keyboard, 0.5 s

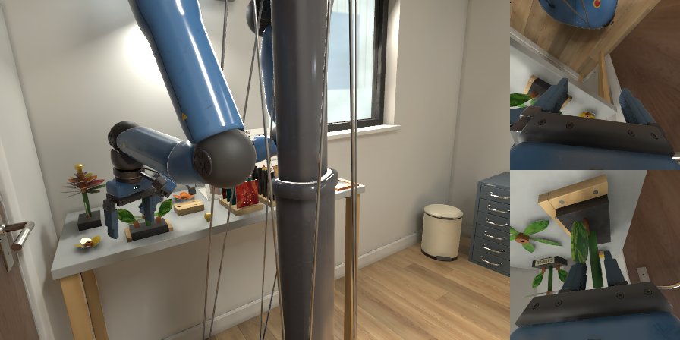R -371 310 858, -64 71 -30, 42 0 -91, 34. L -328 281 670, -15 98 9, -52 0 -86, 94. Base. Camera 393, -1 23 97, 100 6 0

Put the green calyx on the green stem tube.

R> d27 r47 w35 i1 e1 l3 x5
